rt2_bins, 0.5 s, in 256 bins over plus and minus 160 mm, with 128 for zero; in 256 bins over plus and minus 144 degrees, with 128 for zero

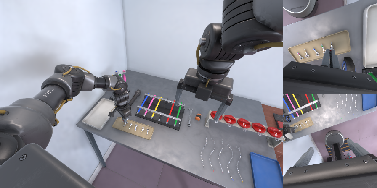R 456 28 470, 0 0 -100, 0 -100 0, 110. L 545 394 73, 1 -3 -100, 38 92 -3, 5. Camera 123 40 795, 64 35 -68, 48 -88 0

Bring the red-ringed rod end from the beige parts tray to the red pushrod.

0 128 128 128 128 128 128 0 135 69 144 126 124 93 255
